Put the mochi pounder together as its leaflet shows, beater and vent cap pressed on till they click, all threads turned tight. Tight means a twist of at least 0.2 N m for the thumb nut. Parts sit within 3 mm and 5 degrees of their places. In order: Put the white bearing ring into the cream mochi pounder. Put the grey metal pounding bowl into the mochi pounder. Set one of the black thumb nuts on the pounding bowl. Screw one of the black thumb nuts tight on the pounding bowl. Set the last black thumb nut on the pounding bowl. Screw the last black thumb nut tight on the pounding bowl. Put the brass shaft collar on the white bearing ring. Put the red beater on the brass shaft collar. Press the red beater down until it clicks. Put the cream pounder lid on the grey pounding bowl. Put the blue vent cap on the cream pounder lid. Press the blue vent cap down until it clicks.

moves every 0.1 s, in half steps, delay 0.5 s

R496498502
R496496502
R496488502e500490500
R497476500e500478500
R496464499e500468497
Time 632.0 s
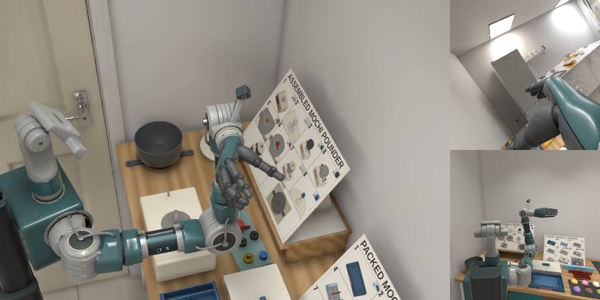C546 R522723440572516432438469427096t515488623i521606624m504606625r487607622l472604602e502805474

R494456501e500460497
R496446502e500452500
R496442502e500446500
R496444502e500448500
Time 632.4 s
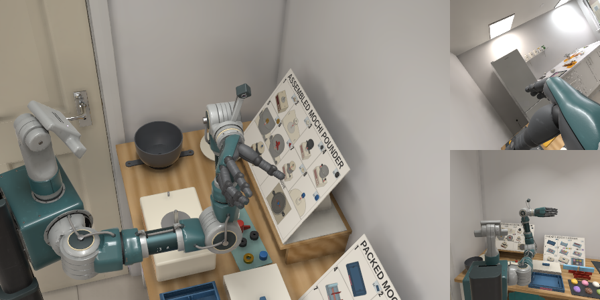C546 R523721440572516432438469427096t515488623i521606624m504606625r487607622l472604602e502804475

R494450501e500454500
R496454499e500458500
R497458500e500462497
R496456502e500460497
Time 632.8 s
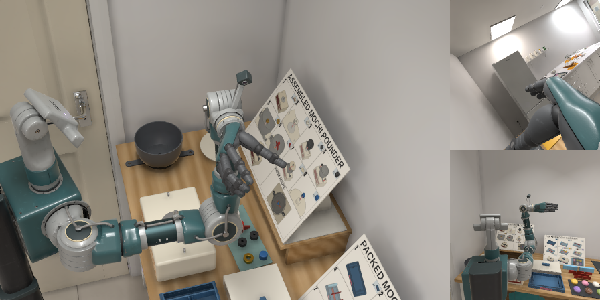C546 R523712440572516432438469427096t515488623i521606624m504606625r487607622l472604602e502795475

R496452502e500456500
R494454501e500456500
R494456501e500458497
R496454502e501456496
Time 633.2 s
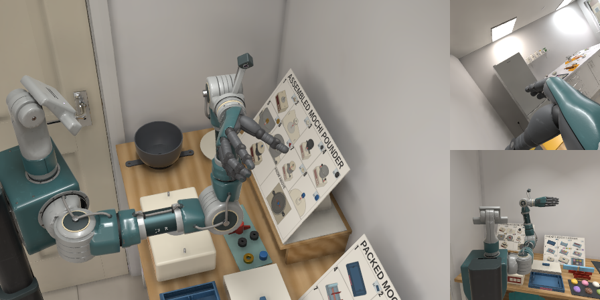C546 R522701440572516432438469427096t515488623i521606624m504606625r487607622l472604602e502785475

R497450500e500452497
R496452502e500454500
R494450501e500454500
R494452501e500456500
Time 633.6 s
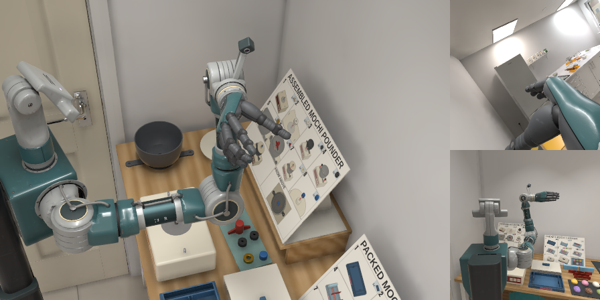C546 R522692440572516432438469427096t515488623i521606624m504606625r487607622l472604602e502775475

R494456501e500458497
R496464502e501466496
R496472502e501474496
R497482500
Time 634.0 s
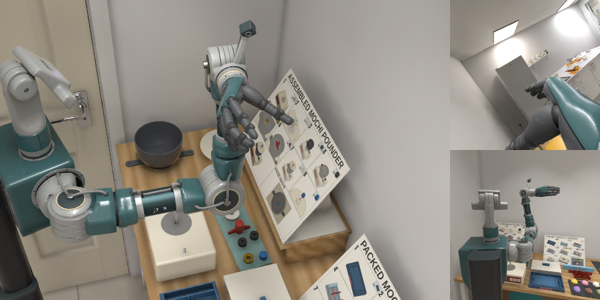C546 R523682440572516432438469427096t515488623i521606624m504606625r487607622l472604602e502766475

hold
hold
hold
hold
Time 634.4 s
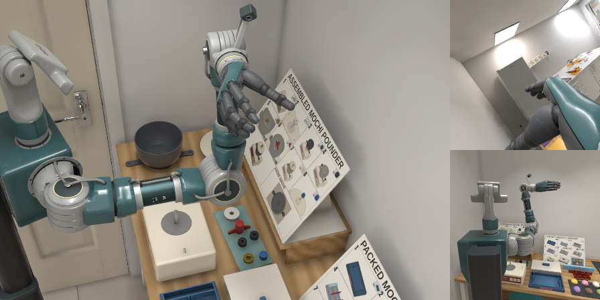C546 R522674440572516432438469427096t515488623i521606624m504606625r487607622l472604602e502757475

B499503500
B494512500
B488527500
B482541500
B477551500
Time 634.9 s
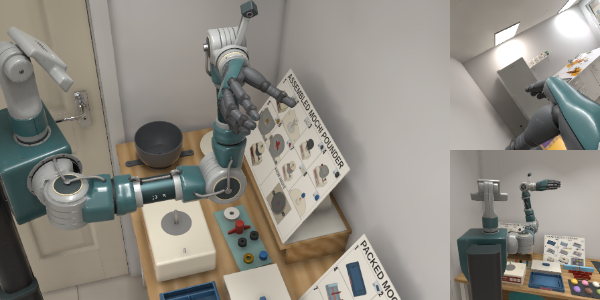C546 R523673440572516432438469427096t515488623i521606624m504606625r487607622l472604602e502755474

B475554500
B476553499
B480546499
R508504494 B485534499
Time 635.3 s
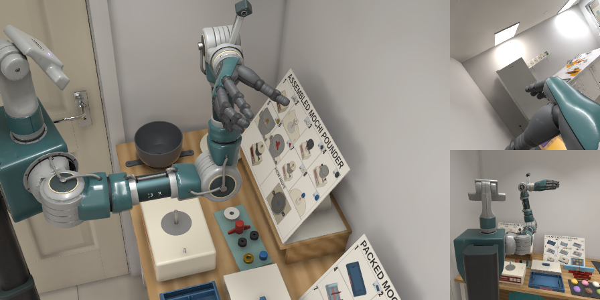C546 R518673443572517432439469427096t515488623i521606624m504606625r487607622l472604602e497754477

B491519500
hold
hold
hold
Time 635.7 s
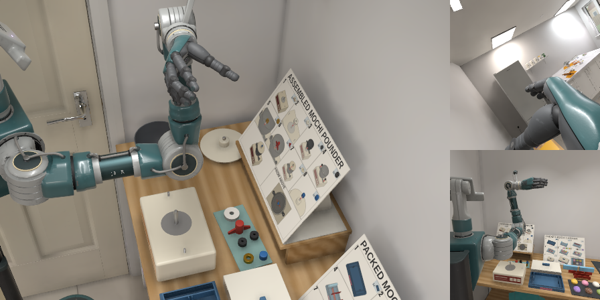C546 R497672457572516432438469427096t515488623i521606624m504606625r487607622l472604602e478754490

hold
hold
hold
hold
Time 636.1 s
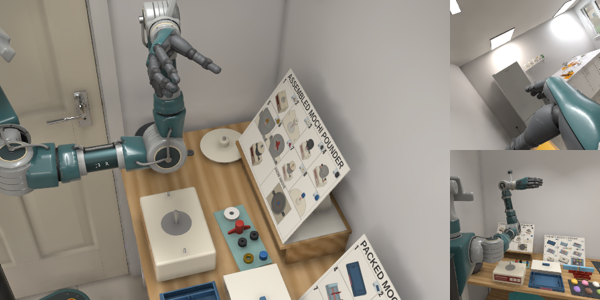C546 R489673462572516432438469428096t515488623i521606624m504606625r487607622l472604602e468755496

hold
hold
Rm500499500
R493498502i498500500m500488501r500494501l500499500
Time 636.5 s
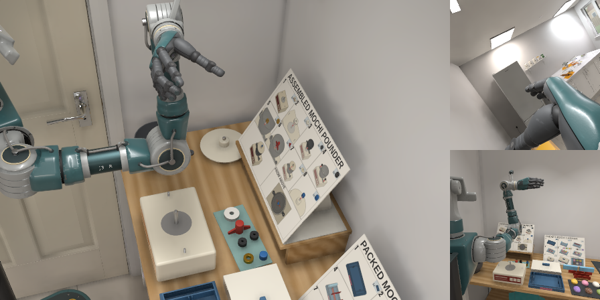C546 R490673461572516432438469428096t515488623i521606624m504606625r487607622l472604602e469755496

Ri496500500m500457488r500467498l502482507
Ri495500500m502443464r502439474l505451500
Rm502458455r502446453l507438474
Ri498500500m502482467r504472453l505458452
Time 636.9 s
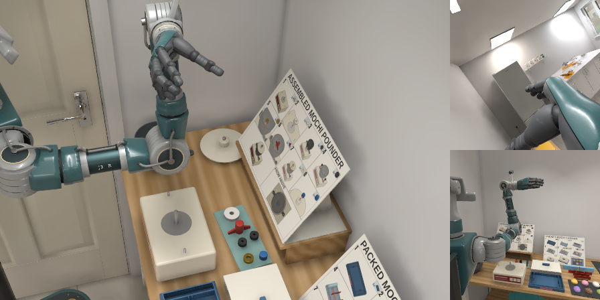C546 R490673461572516432438469428096t515488623i521606624m504606625r487607622l472604602e469755496

Rl503486463
Rm500498493r500499492l500502483
Rr500500498l500501496
R498512506500496503500t500505501i500495501m500500497r500501496l501500496e497514510
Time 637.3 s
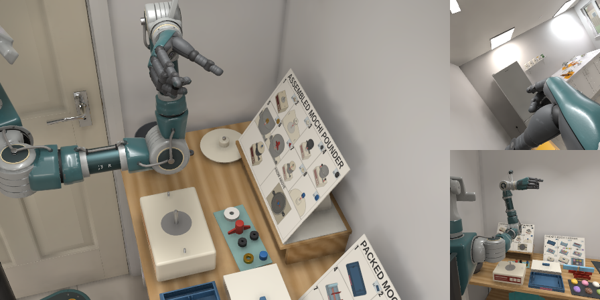C546 R489673461572516432438469428080t515488623i517606624m504561611r486568617l473580609e469755496

R502540517499490507500t500510502i500490502e489544530
R507570529499486514500t500512501i500488501e482570537
R512590536498482519500t500513500i500487500r500500499e480580528
R514598537499480520500t500510500i500489500e478586518
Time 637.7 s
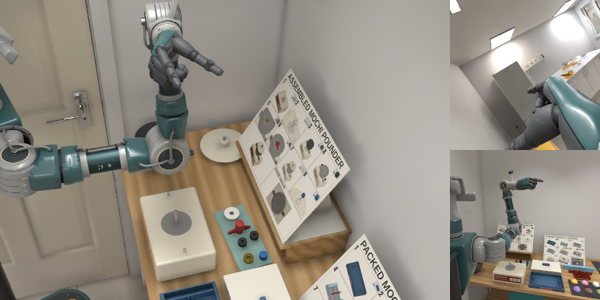C546 R489673461572516432438469428072t515488623i515605624m506543576r490540570l478539562e469755496

R513600534501478521500t500504500i500495500e479582504
R512602536501480521500e478578495
R512602539499480523500t500508500i500492500m500500499r500500499e473574498
R514602540501478524500t499500500i500499500m501500500r500500499e465576505
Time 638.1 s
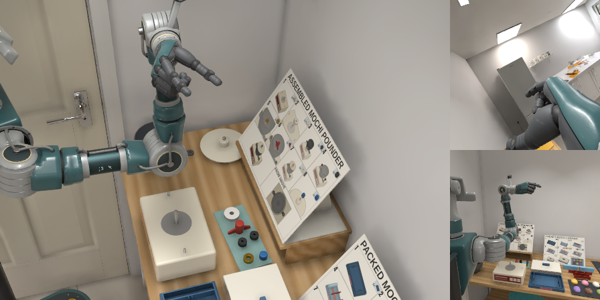C546 R491683466575521438446465423054t515499625i515593626m506543574r490540566l479539559e467762501

R513600541502478523500t500502500i500497500e461572507
R513600541501480521500i500503500r500500501e458570504
R514600540501480521500e456568503
R512600539502480523500m499500500e455564502
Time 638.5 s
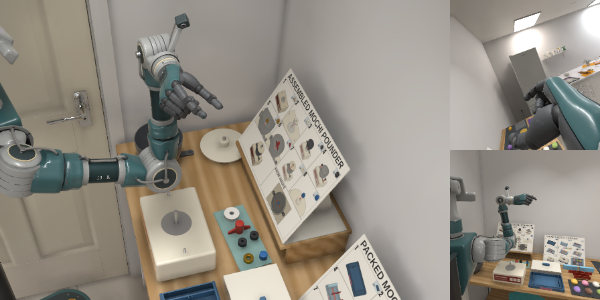C546 R495705473580532449464458417044t515506625i515585626m506543574r490540566l479539559e463779502

R512600539502480523500e453560500
R511600540501480524500e452556499
R511600543501480524500e449554499
R511600543502480523500e449548499
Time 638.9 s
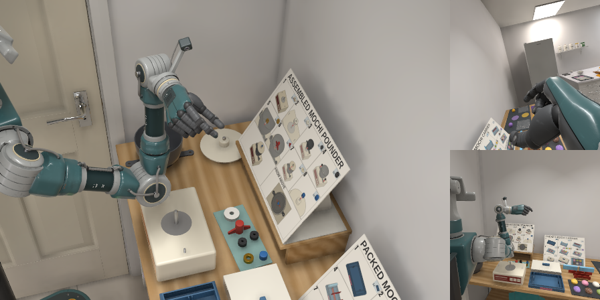C546 R499726482581545462484454413039t515509625i515583626m507543574r490540566l479539559e455795503

R510600542504480524500e450544498
R509600543503480525500e451540496
R509600543501480524500e453536498
R510600544502480523500e454532496
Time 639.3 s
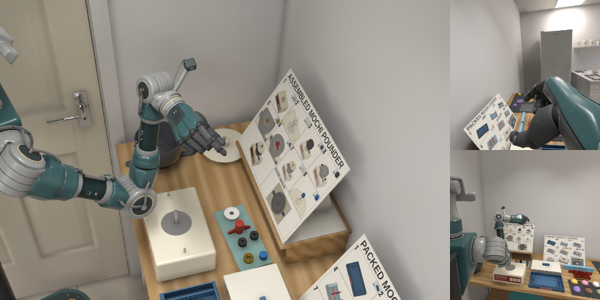C546 R502748491577558474505454412039t515509625i515584626m506543574r490540567l479539559e445808503

R510600544504482524500e460526495
R507600545503482525500e470522486
R507600545503482525500e476520483
R509600543504480524500e487518471
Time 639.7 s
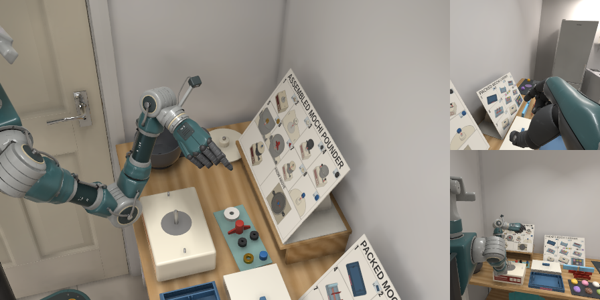C546 R505767499570570484523457413039t515509625i515584626m506543574r490540567l479539559e434818503

R509598543504480524500e490514474
R507600542504480524500e486512486
R507600545504480524500e480508499
R506600546504482524500e481506505
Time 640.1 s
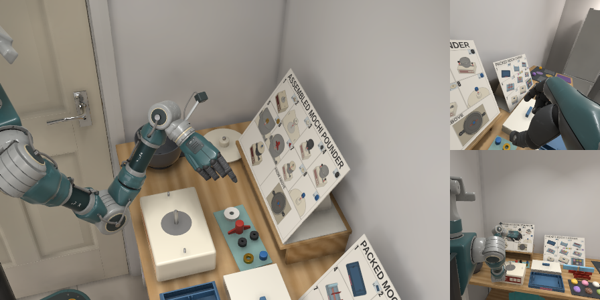C546 R507791510557582495543465417039t515509625i515584626m506543574r490540567l479539559e426824501

R508598548504482524500e489504504
R509600546504482524500e510502485
R509600543504482524500e532496464
R508594540502482523500e543490457
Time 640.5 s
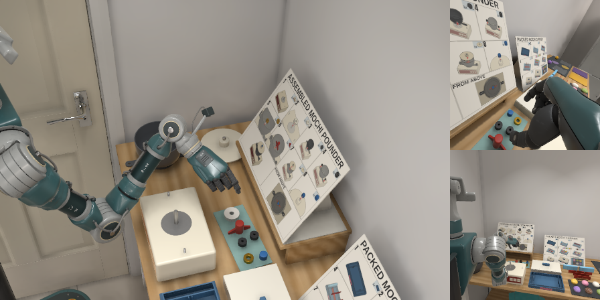C546 R509813519542591504560476423039t515509625i515584626m506543574r490540567l479539559e422827497

R506584536502484520500e542486465
R504562527501488514500e535486477
R501528514502494507500e520492488
hold
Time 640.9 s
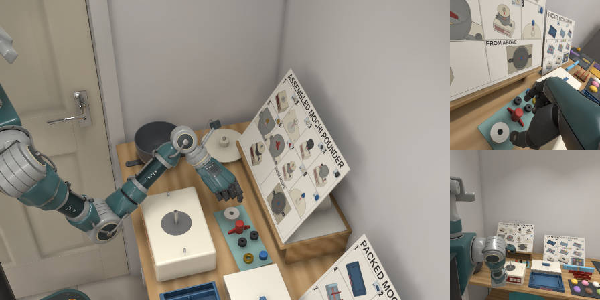C546 R511834530525596510572489432039t515509625i515584626m506543574r490540567l479539559e420828496

hold
hold
hold
hold
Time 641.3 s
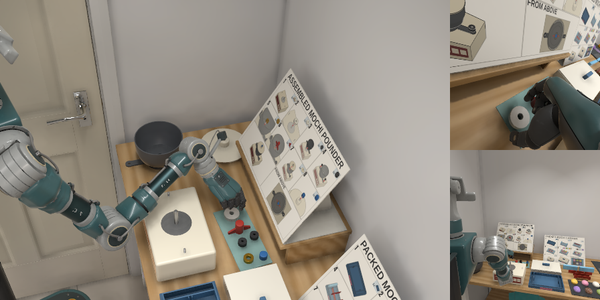C546 R512850536511599513579499439039t515509625i515584626m506543574r490540567l479539559e428826489

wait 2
R500516490e507498482
R504534480e512498466
R501542477e513498459
R496534486e512498466
R494518495e509498479
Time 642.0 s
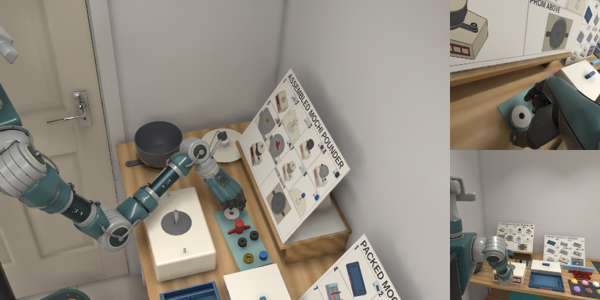C546 R512850537511598514579500439039t515509625i515584626m506543574r490540567l479539559e429826489

R496506499
hold
hold
Rt500504500i500495500
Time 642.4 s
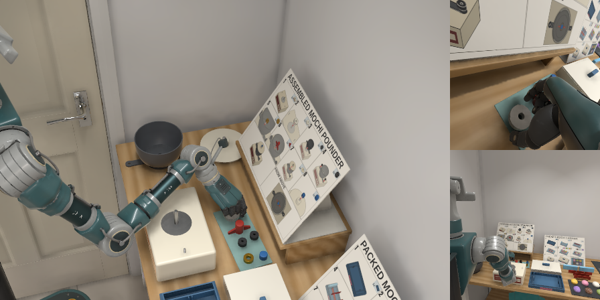C546 R513856533510599514579500439039t515509625i515584626m506543574r490540567l479539559e430826483

Rt500510500i500489500
Rt500510500i500488500
Rt500509500i500495500
Rt500501499i500496499r500500499
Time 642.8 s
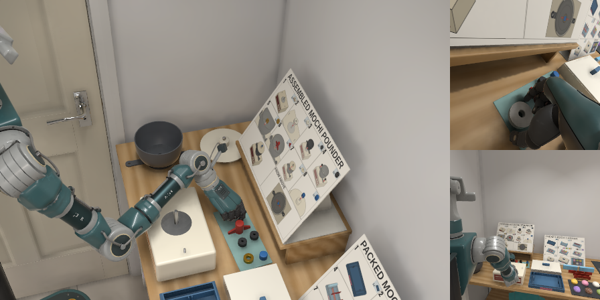C546 R513859533511598514580500439039t515509625i515584626m506543574r490540567l479539559e431825480

Rt501507498i501490498m500500498r500500498l500501499
Rt501513497i502483496m500500497r500500497l500500497
Rt501517497i502483496m500500497r500500497l501500497
Rt501518497i501483497m500500497r500500497l501500497
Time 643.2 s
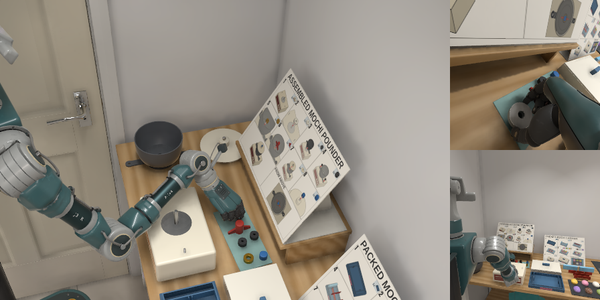C546 R513859533511598514580500439028t515517625i515576626m506543574r490540567l479539559e431825480

Rm500500497r500500497
Rm501500497r500500497l500500498
Rm501500497r500500497l500500498
hold
R497480500m500500497r500501497l500501498
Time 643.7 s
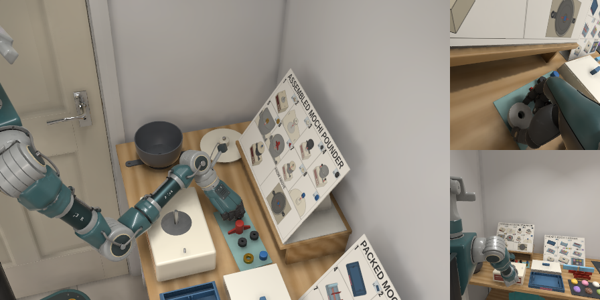C546 R513859533511598514580500439027t515516624i516574625m506543571r490540563l479539556e431825480

R497450500
R497418500
R496398499m500501498r500501499l500501499
R493388496
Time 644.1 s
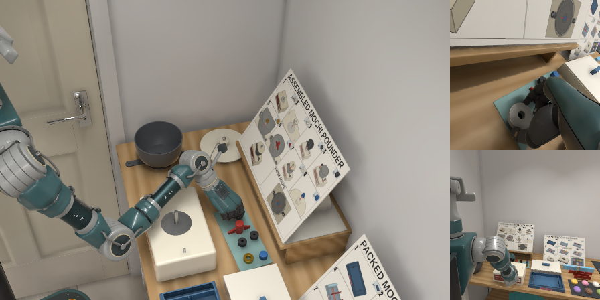C546 R513859533511598514580500439027t515516624i515574625m507544567r490540560l479539554e431825480

R487386494e535474508
R476390488t500518497m500501499r499501499l500501499e533474504
R466394482e518484512
R448410473e461518564
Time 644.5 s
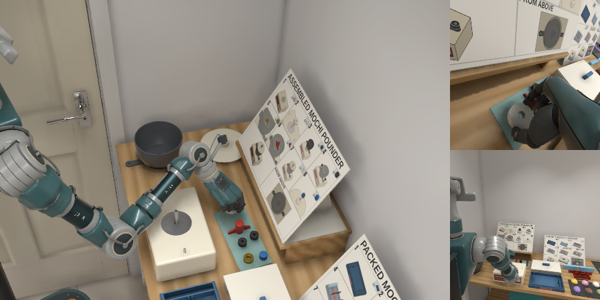C546 R513847533511598514580500439027t515516624i515574625m507544565r490541557l479540552e433824481

R426438460e407542597
R407470447e385546590
R401488437499500502500e390538555
R404500434e401532530
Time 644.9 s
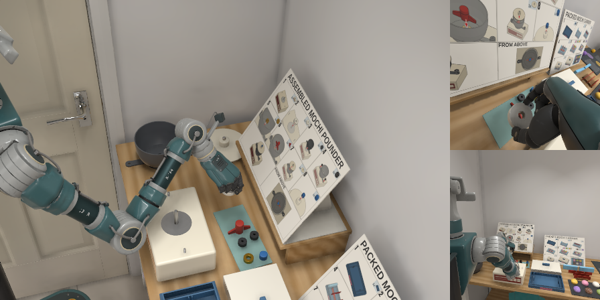C546 R509824531511598514580500439028t515517624i514574625m507545563r490542556l478542551e439820482

R405504436e405528515
R415514446
R433530458e436528458
R459532474e461522450
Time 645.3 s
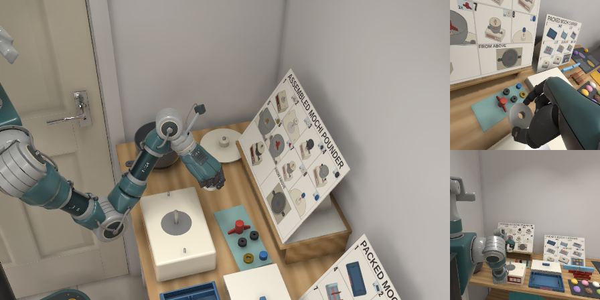C546 R494813521511598515580500439028t515517624i514574625m507545563r490542556l478542550e425826497

R480518489e484510469
hold
R497500503
hold
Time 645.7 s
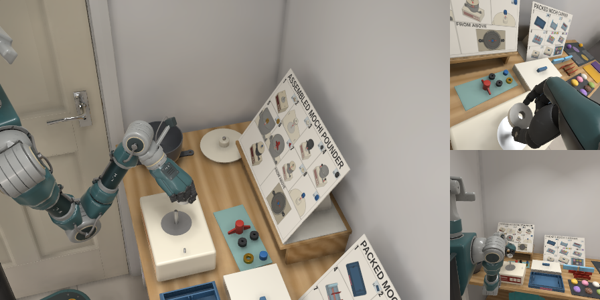C546 R478814510511598515580500439028t515517624i514574625m507545563r490542556l478542550e405832500

hold
hold
R496500499
hold
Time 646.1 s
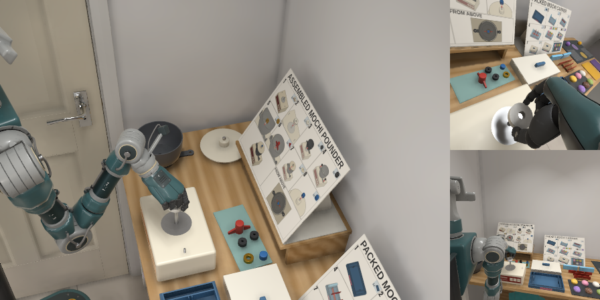C546 R473818507511598514579500439028t515517624i514574625m507545563r490542556l478542550e400835493

hold
hold
R498512499e497504482
R501526496e495508462
R501532496e492510460
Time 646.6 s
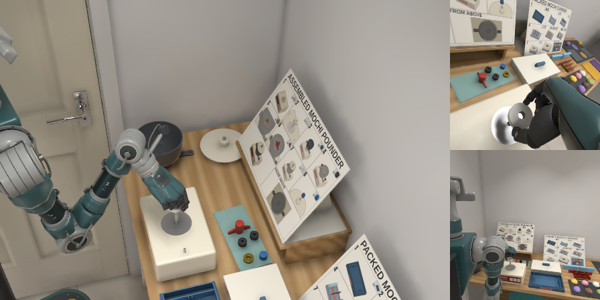C546 R473818507510599514579500439028t515517624i514574625m507545563r490542556l478542550e400835493

R498530499e491508464
R496532502e489506463
R497536500e484506466
R497536500e478506477
R497536500
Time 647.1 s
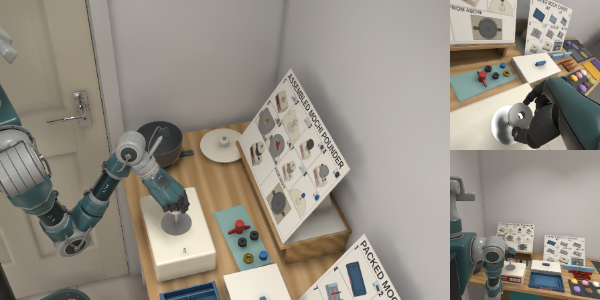C546 R473821506510599514580500439028t515517624i514574625m507545563r490542556l478542550e399836489

R497536500
R497534500
R497522500
hold
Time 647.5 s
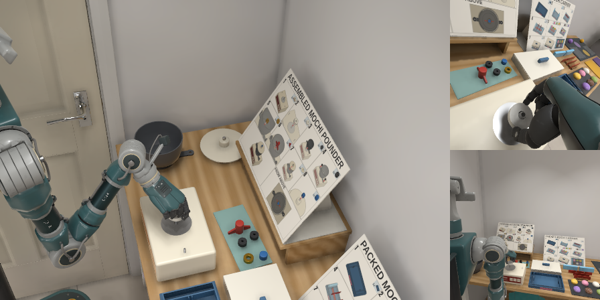C546 R473828506510599514580500439028t515517624i514574625m507545563r490542556l478542550e397837482

hold
Rt500513498i502487497r500501500
Rt500504500i501495500
Rt500499500i500501500r500499500
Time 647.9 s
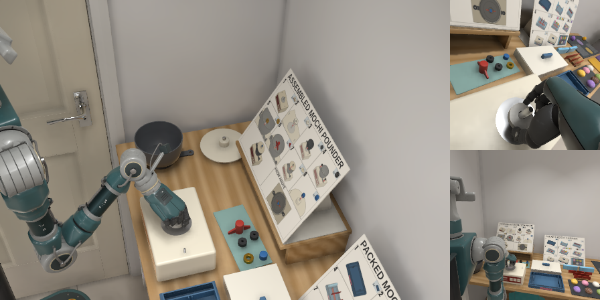C546 R473836506510599514580500439028t515517624i514574625m507545563r490542556l478542550e391838479

Rt500499500i500501500r500499500
Rt500499500i500502500
Rt500498500i500502500
Rt500495500i500507500m500499502r500500501l500499501
Rt500493500i500508500m500499505r500498503l500499503
Rt500496500m500500506r500499506l501497504
Rt500499500m500500506r500499504l501498505
R496496499t501501500m500500506l501499503
R492484491m500499505r500500502
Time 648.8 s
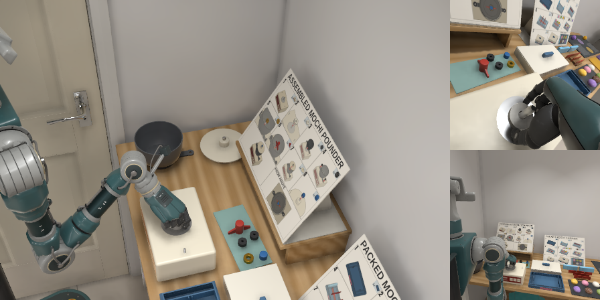C546 R473837506510598514580500439032t514514624i515576626m507545563r490542556l478542550e390838479

R489468486501500498500l500500502
R495454496r500500502
R505448512500500500500r500500502
R507464516r500500502l501500502
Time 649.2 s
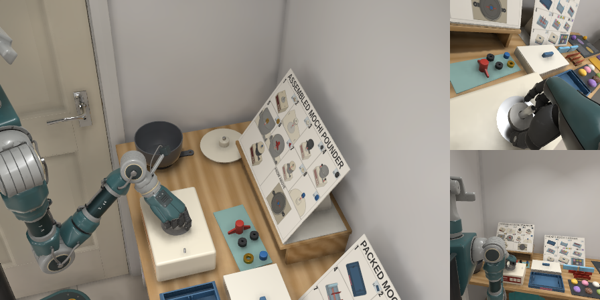C546 R473837506510598514580500439041t514508624i515584626m507545569r490540561l478539555e390838479

R501486508r500500502
hold
hold
hold
